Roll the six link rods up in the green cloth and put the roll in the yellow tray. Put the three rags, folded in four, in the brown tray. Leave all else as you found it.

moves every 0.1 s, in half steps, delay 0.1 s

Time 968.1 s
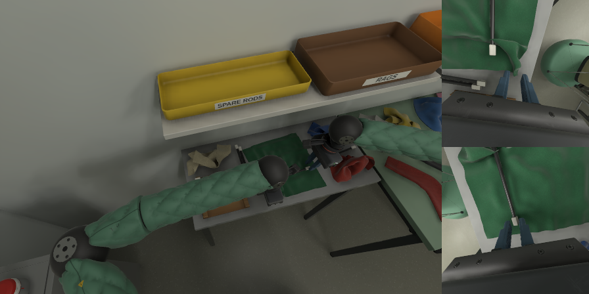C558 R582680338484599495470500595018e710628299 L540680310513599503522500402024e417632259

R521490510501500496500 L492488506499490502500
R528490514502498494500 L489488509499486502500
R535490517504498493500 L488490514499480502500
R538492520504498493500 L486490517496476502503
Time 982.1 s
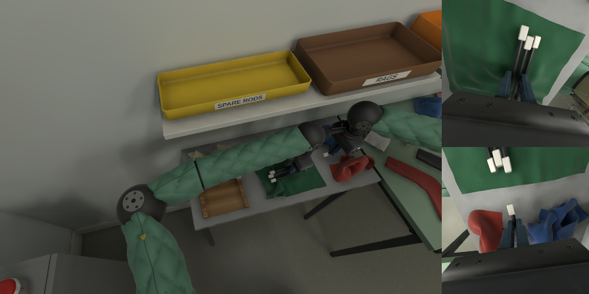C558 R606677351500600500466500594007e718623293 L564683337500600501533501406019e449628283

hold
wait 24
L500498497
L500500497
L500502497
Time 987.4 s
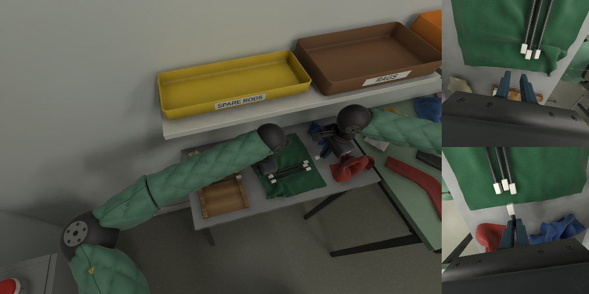C558 R594677346500600500466500594007e710624299 L528675330500600501525501403021e420626262

R430498471 L428498483
R427496471 L435496486500502500500
R427498471 L442500487
R426496473 L445498487
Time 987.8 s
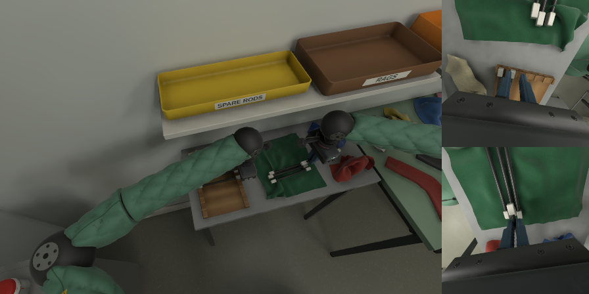C558 R582677342500600500466500594007e702624304 L515675327499600500524501403018e413626254

R430496474e440502533 L450500488e475504471
R433498474e440500530 L450502488e474500472
R442496476e442502527 L452504488
R450496478e452504522 L461502490
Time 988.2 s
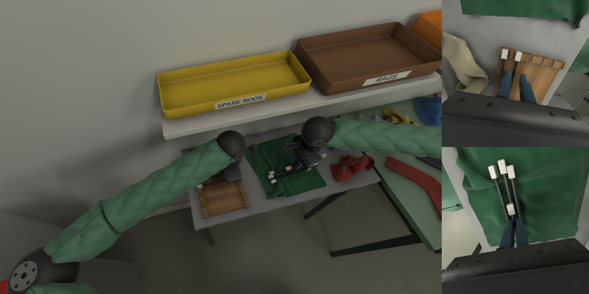C558 R565677336500600500466500594007e688623312 L503676325500600500524501403018e404626244

R459496483 L467500492
R469498487 L476500495
R485498493 L485502495
hold
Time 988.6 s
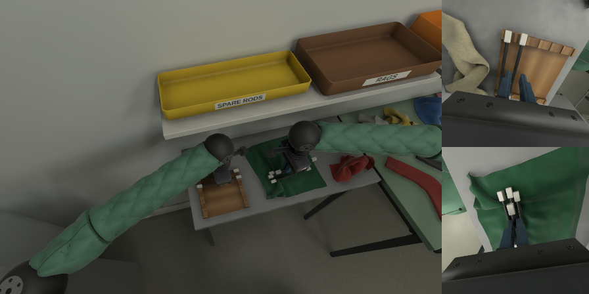C558 R558677333501600500466500594007e682623314 L497677323500600501524501403018e402626241

hold
R501498498
hold
hold
L504496498
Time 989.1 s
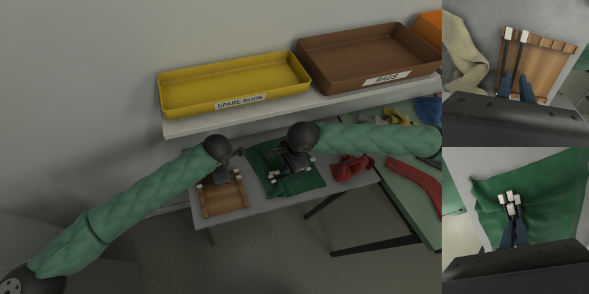C558 R557677333500600500466500594007e682623314 L496677323500600500524501403018e401627240

R504498498 L506496500
hold
hold
hold
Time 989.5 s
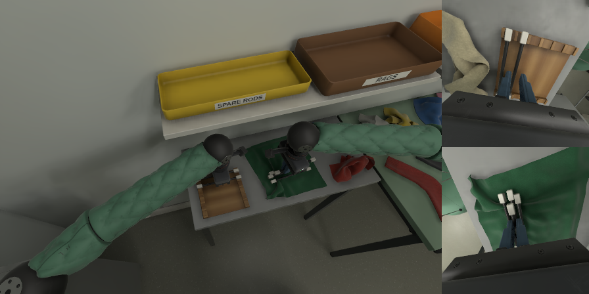C558 R558677333500600500466500594007e682623314 L497677323500600500524501403018e402627241

R496500499499502502500 L500502500
R493504499500504503500 L497506500
R489508498500504503500 L496510502
R487510497500504503500 L496512502500498500500
R489508498 L497512500
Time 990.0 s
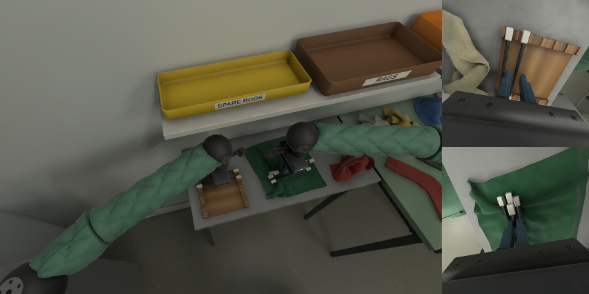C558 R556679333499600500468500595007e681624315 L496679324500600500524500403018e401627240

R493508499 L498510499
R496506499 L498508499
R498506499 L501508498
R501504498 L501504498
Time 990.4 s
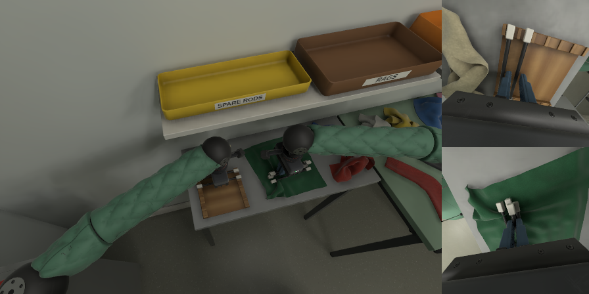C558 R554681333498600500469500595007e680626315 L495682324500600500525500403018e401629240

R501504498 L501502498
L501500498
hold
R501498498499502502509 L501498498500500500497
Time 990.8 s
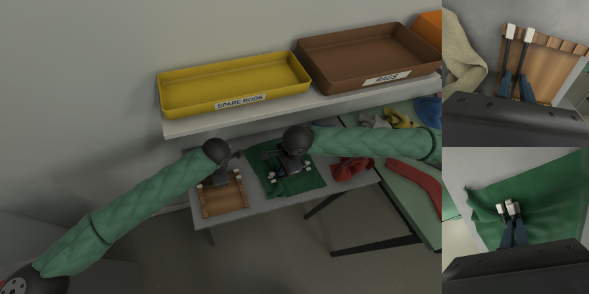C558 R554682333498600500469500595007e680626315 L495683324500600500525500403018e401629240

hold
hold
R501496498 L501496498500500500497
hold
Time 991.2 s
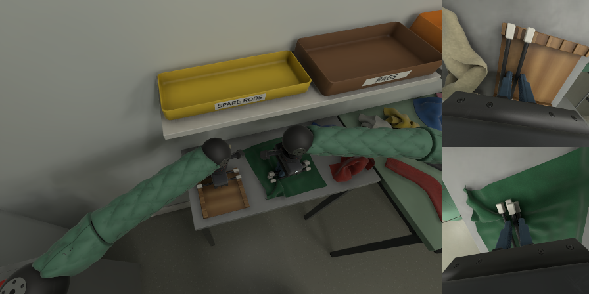C558 R554682333498600499470500595016e680626315 L495683324500600500525500403012e401630240

L501496498500500500497
hold
L501496498500500500497
hold
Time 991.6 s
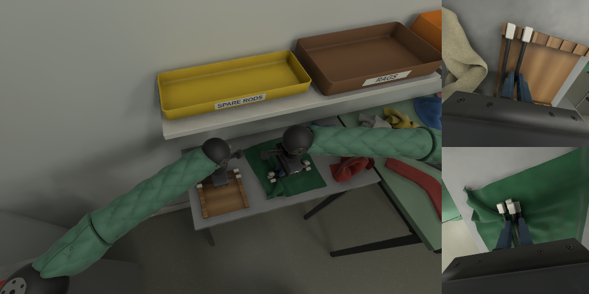C558 R554682333498600499470500595016e680626315 L495683324500600500525500403007e401630240

hold
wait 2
R501490498 L503490500
R504484498 L504482498
R504478498 L506476500
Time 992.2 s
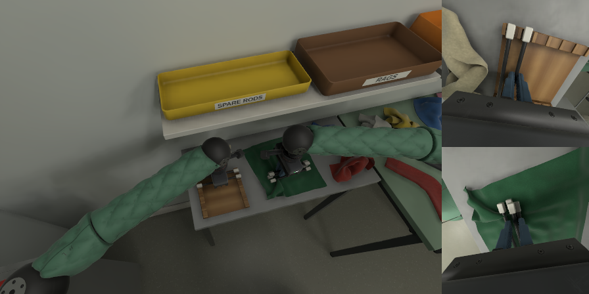C558 R554681333498600499470500595016e680626315 L495682324500600500525500403006e401629240

R504476498 L506474500
R504478498 L506476500e508488512
R508482499500500500503 L506480500
R517488502 L513486500
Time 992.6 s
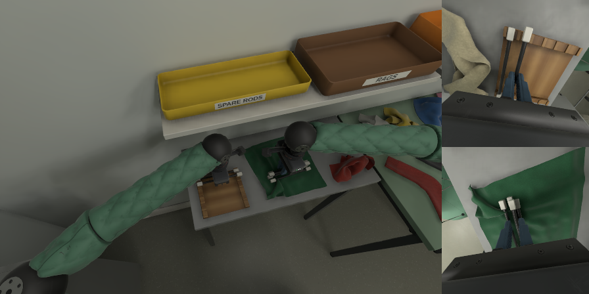C558 R555677333498600499470500595016e681624315 L496677324500600500525500403006e402626241

R529492504500500503506 L520490501
R547494504 L533492505499498502500
R567494505499502504500e560508473 L543492505
R581496507499504504500e573506465 L554494507500496503500
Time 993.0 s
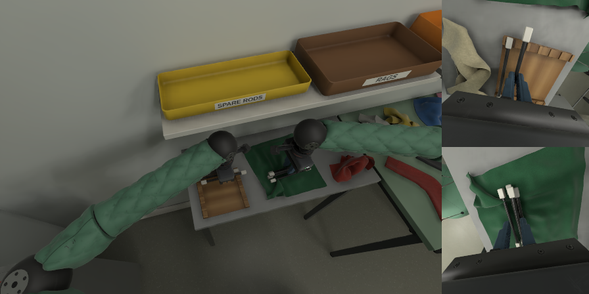C558 R564676334496600499470500596022e690624311 L502676325499600499526500403006e405626246

R593496509498504506505e579508457 L562494508
R596496509498502506500e580512453 L567494511502498501500
R600496510499504507500e587516446 L572496512500496500500
R598494508499504507500e582514444 L575494512
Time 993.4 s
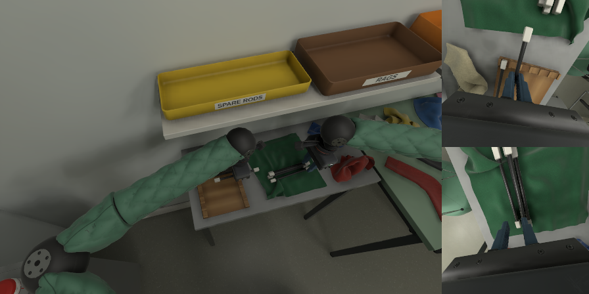C558 R581676336492600498472500596027e704625303 L514676327498600500527500404006e411625253

R591496508498504506505e571512448 L575496512500498500500
R578498507499502504500e559510453 L572496512502498501500
R567496508499502504500e547506461 L567496511
R550494503 L562496511500498500500
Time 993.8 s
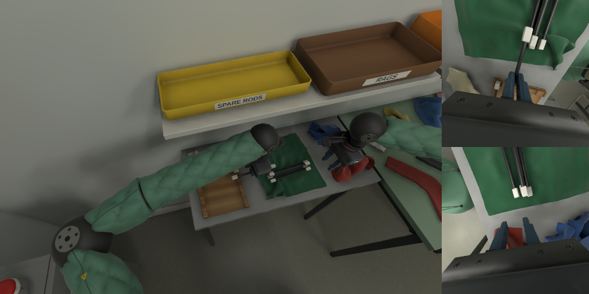C558 R601676338487599497475499597032e723627288 L531675331497600500530501404006e424624266

R531496501499502502500 L556496509500498500500
R511498499 L550498509
R503496500500500500503 L549500511
L547502509
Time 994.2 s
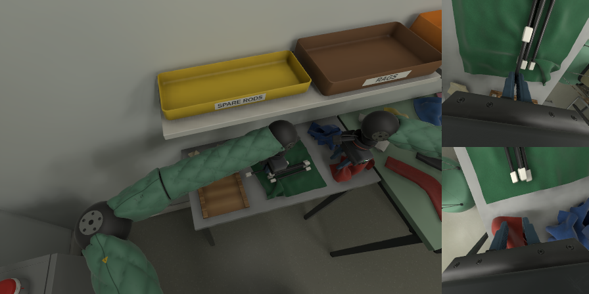C558 R605676339486599497475500597032e726627286 L542676333497600500530500405006e433625273

R500496497 L549502508e545502531
L547502509
L546502511
L543504511
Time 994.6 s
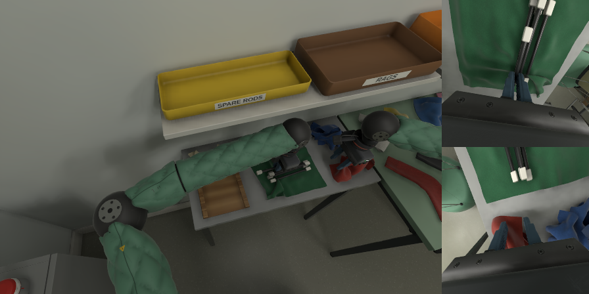C558 R605676339486599497475500597035e726627285 L551677335497600499530500405006e439624277

L539504510
L537504509
L533504508
L524502505
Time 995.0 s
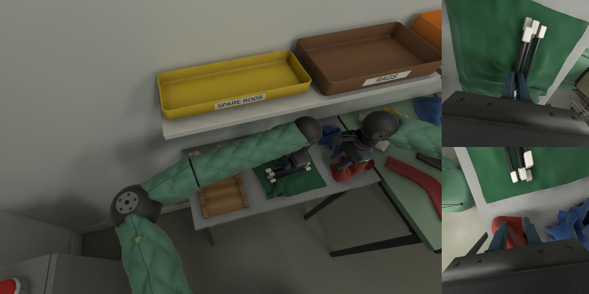C558 R605676339486599497475500597035e726627286 L560678338497600500530500405006e447625282

L519502503
L510500501
hold
L498496499
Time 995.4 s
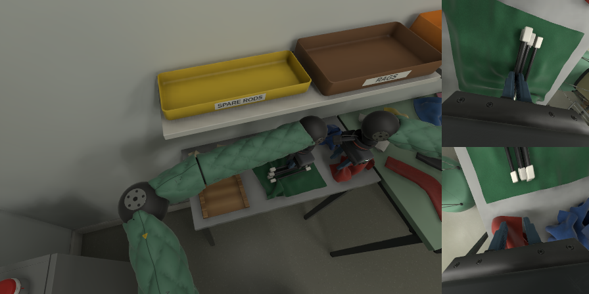C558 R605676339486599497475500597035e726627286 L563679339497600500530500405006e451626284

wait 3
R497496497 L497496497
hold
hold
R498496499 L497498497
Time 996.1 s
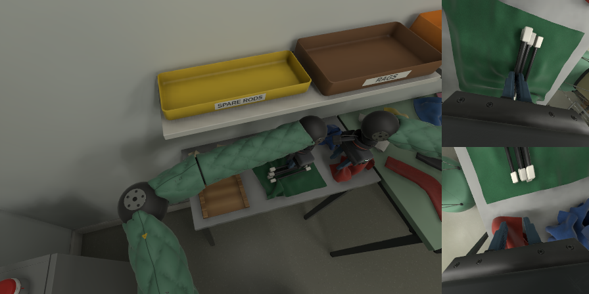C558 R605675338486599497475500597035e726627286 L563679339497600500530500405006e451626284

hold
hold
L500500497
L501502498
L501504498500500497500
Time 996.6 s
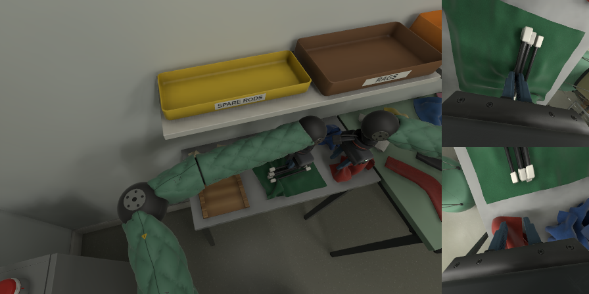C558 R605675339486599497475500597035e726627286 L563679339497600500530500405006e451627284

L500506500
L498506499
L498502499501500498509
hold
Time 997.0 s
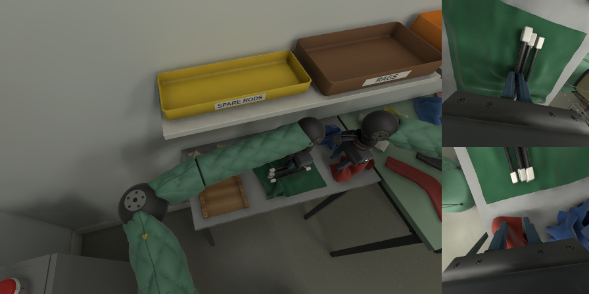C558 R605675339486599497475500597035e726627286 L563681339499600499530500405006e450628284

hold
hold
hold
hold
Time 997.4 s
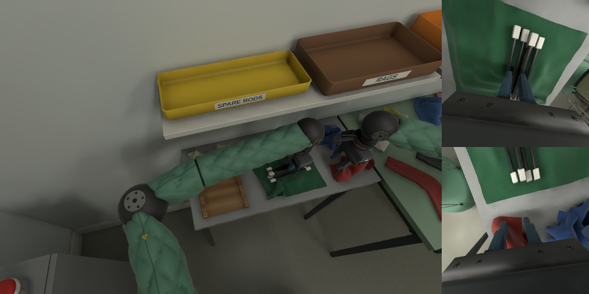C558 R605675339486599497475500597035e726627286 L563681339499600500530500405015e450628283

hold
hold
L498492499
L497484497
L495478496
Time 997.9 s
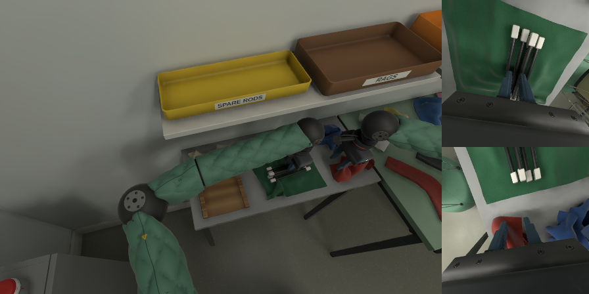C558 R605675339486599497475500597035e726627286 L563680339499600500530500405015e450628283

L493476496e500492500
L493480496e500492500
L493484496
L485492495
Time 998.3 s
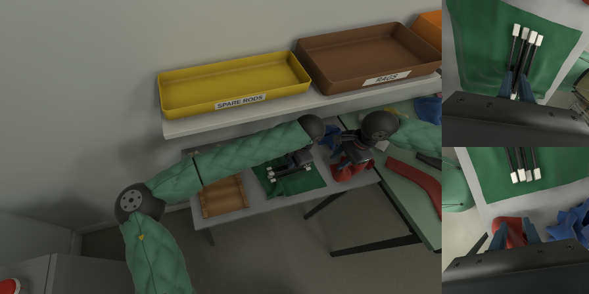C558 R605675339486599497475500597035e726626286 L562676339499600500530500405015e449625283

L476494495
L458496493500502500500
L445496490
L430496489500502500500
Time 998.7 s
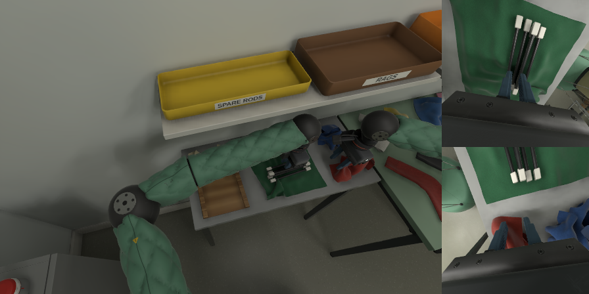C558 R605676339486599497475500597035e726626286 L557676338499600500530500405015e445625281

L423496489500502500500e445506466
Re495504506 L413496488500504500500e440502459
L410496488e440504456
L408496487500504500500e440510453
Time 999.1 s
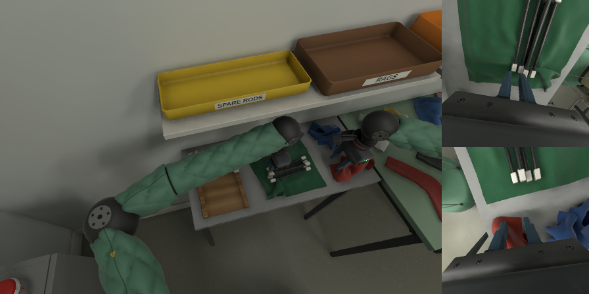C558 R605675339486599497475500597035e726626286 L539676336499600500527500404015e429625270

L407494488e441508452
L410496488500502500500e445506450
L418498487500502500500e453508457
L424496490500502500500e462506459
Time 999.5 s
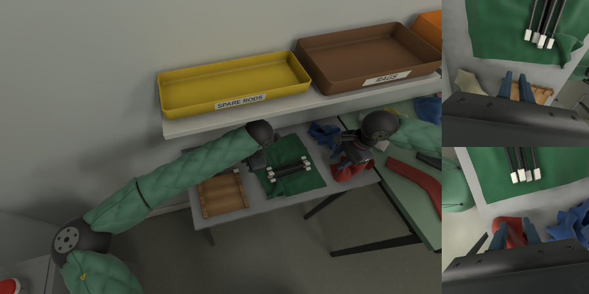C558 R605675339486599497475500597035e726626286 L521675334499600500526500403015e417626259

L434496491e466506466
L441500491e474508469
L447500494e475506473
L450504494e478510476
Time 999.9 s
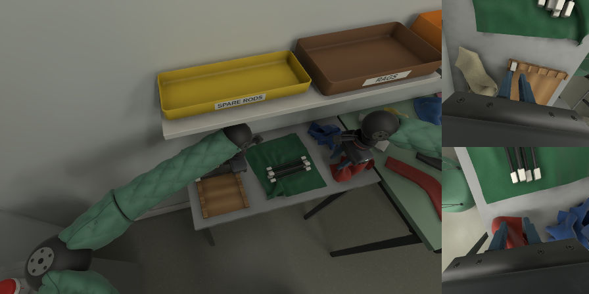C558 R605675339486599497475500597035e726626285 L507675332500600500525500403015e409626251

L453502493e480508477
L456506493e481508479
L460504494e484506481
L467502495
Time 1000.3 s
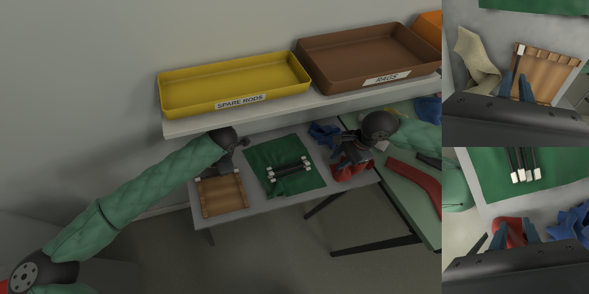C558 R605675339486599497475500597035e726627286 L499677331500600500525500403015e406626246

L476502495
L487500497
L494498498
hold
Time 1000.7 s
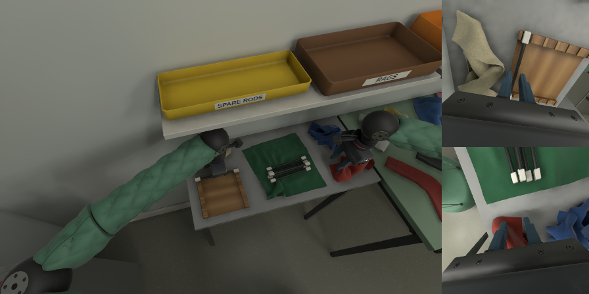C558 R605675339486599497475500597035e726627285 L494678331500600500525500403015e403627243

hold
L498504496500502500500
L497512497
L495518496500502500500
L495518496500502500500
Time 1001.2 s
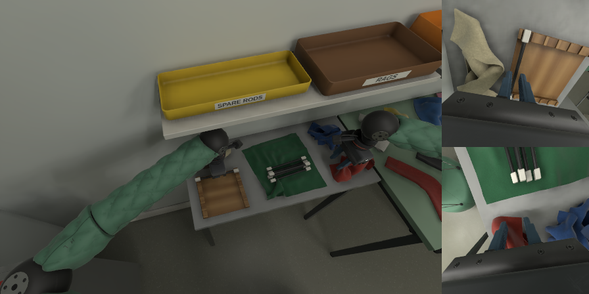C558 R605675339486599497475500597035e726627286 L493680331499600500524500403015e403628243

L497516497
L497512497
hold
hold
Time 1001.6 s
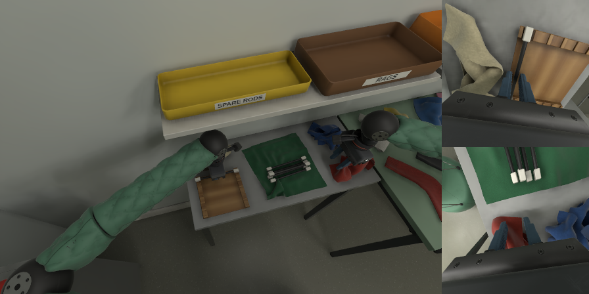C558 R605675339486599497475500597035e726627286 L493683331499600500523500403015e403629242

hold
L498498499500502500497
hold
hold
L500496497501500498497
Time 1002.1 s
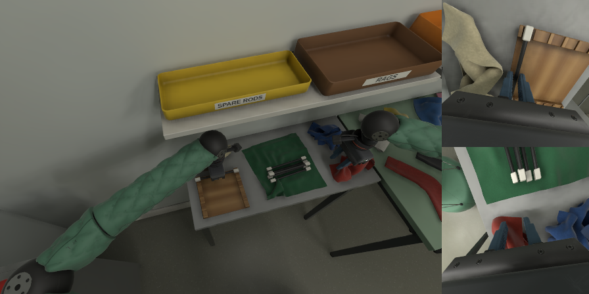C558 R605675339486599497475500597035e726627285 L493683331499600500523500403012e403629242

hold
L500496497500500500497
hold
hold
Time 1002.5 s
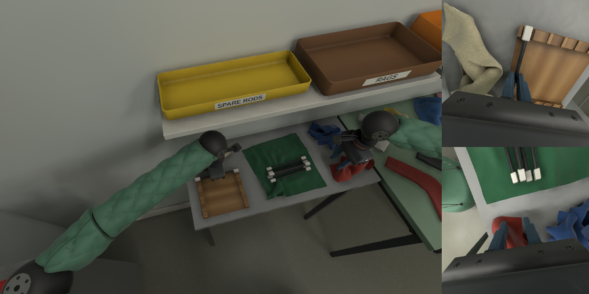C558 R605675339486599497475500597035e726627285 L493683330500600500523500403007e402629242

L498498499
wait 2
L500490497
L501482498
L503476500
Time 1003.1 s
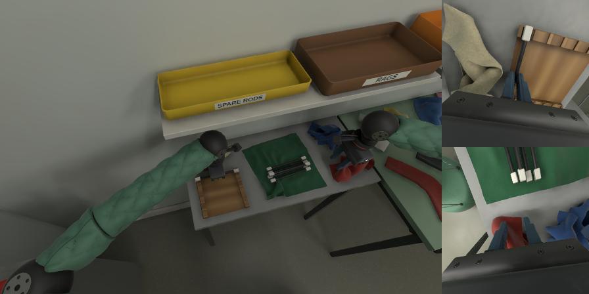C558 R605675339486599497475500597035e726627286 L493682330500600500523500403007e403629242

L503476500
L501478498
L504480498
L511486499
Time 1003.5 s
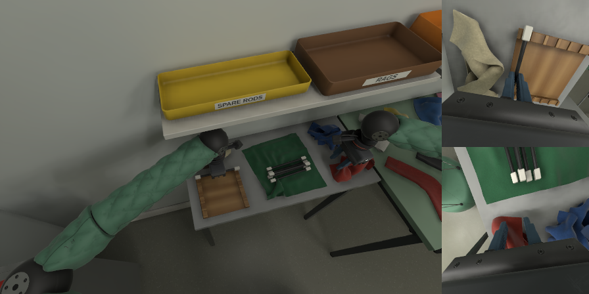C558 R605675339486599497475500597035e726627286 L493678331500600500523500403007e403627243

L518490500500498500500e514496520
L530494502e520494525
L541494501500498500500
L553494503500496500500
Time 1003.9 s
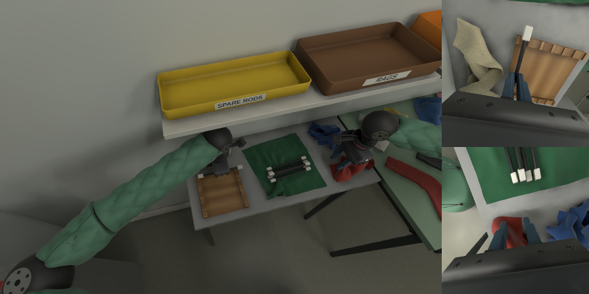C558 R605675339486599497475500597035e726627285 L498676331499600500523500403007e406626247

L560494504
L567494505500496500500
L573496505501494498500
L577496506501494498500
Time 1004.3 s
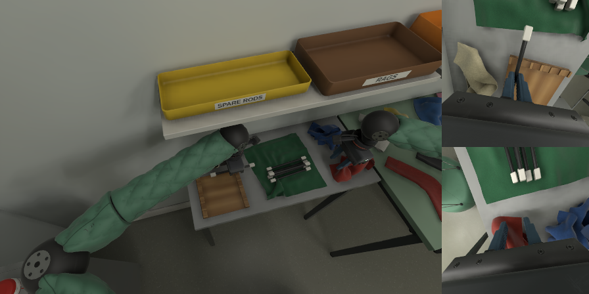C558 R605675339486599497475500597035e726627286 L511676333499600500527500404007e414626256

L574496506500496500500e552502553
L574496506500496500500e555498553
Re493502508 L573496508e555498550
L567498508
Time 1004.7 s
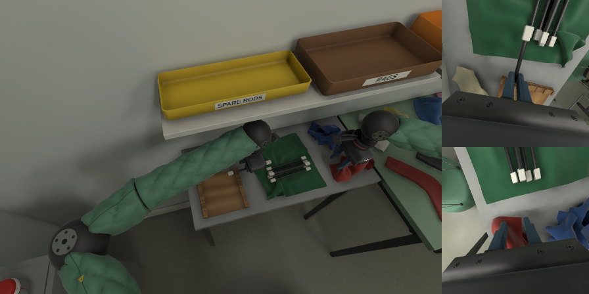C558 R605675339486599497475500597035e726626286 L527675334499600500530500405007e424625266

L560496510
L559498509
L559500509
L557502510
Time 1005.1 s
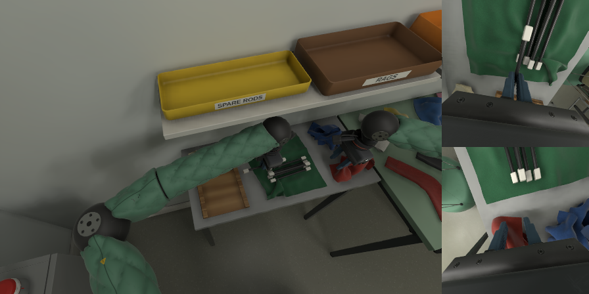C558 R605675339486599497475500597035e726626286 L540676337499600500530500405007e434626273

L559504511501498498500e554506539
L562506511e555508537
L557506510e555508534
L549508508
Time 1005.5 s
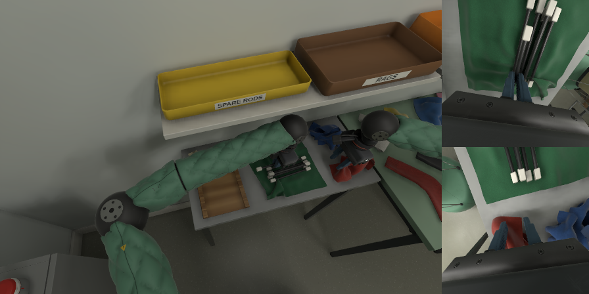C558 R605676339486599497475500597035e726626286 L553677339500600500531500405007e443626280

L542508507
L530508505
L520508504
L510506501
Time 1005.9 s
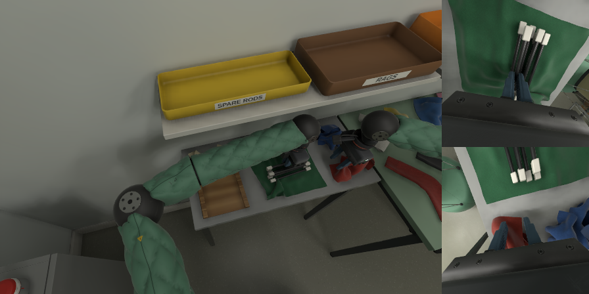C558 R605675339486599497475500597035e726626286 L561679341500600500531500405007e449627283

L503506497
L500506497
L500506497
L500504497
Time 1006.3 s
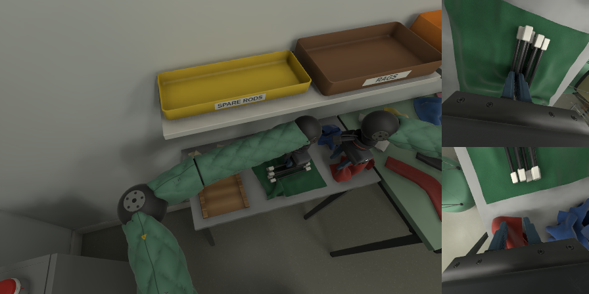C558 R605675339486599497475500597035e726626286 L562681341500600500531500405007e450628283

L500502497500500500506
L498500499
L497498500
L497498500
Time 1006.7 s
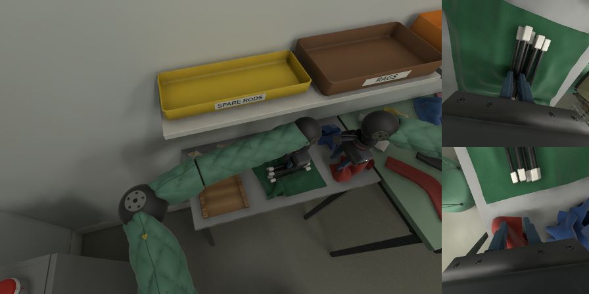C558 R605675339486599497475500597035e726626286 L562682341500600500531500405013e450629283

hold
L498492499
L498486499
L497478497
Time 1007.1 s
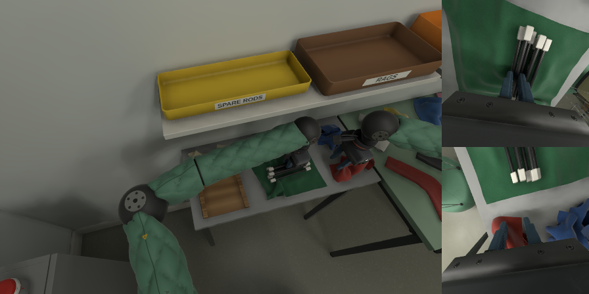C558 R605675339486599497475500597035e726626286 L562682342500600500531500405013e450629283

L497476497
L497476497
L497480497
L498486499
